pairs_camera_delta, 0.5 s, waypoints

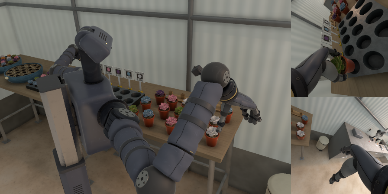R 277 82 813, 6 87 49, 89 -26 36, 96, tips 15 -12 123, 21 106 124, 4 106 125, -13 107 122, -28 104 102. L -368 -162 1851, 13 70 70, -96 -10 28, 63, tips 15 -7 125, 24 -85 125, 6 -86 125, -10 -43 56, -22 -42 51. Base. Camera 875, -6 -87 -49

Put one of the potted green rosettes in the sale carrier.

R: position x=+0 y=+0 z=+0 thumb thumb_x=+0 thumb_y=+0 thumb_z=+0 | L: position x=+4 y=+50 z=+29 rotation rx=+0.1 ry=+0.0 rz=-0.1 grip=-15 thumb thumb_x=+0 thumb_y=-14 thumb_z=-1 index index_x=-1 index_y=+6 index_z=+0 middle middle_x=+0 middle_y=+8 middle_z=-1 ring ring_x=+0 ring_y=+0 ring_z=+0 little little_x=+1 little_y=+1 little_z=+0 | base forward=+0 left=+0 turn_left=+0.0
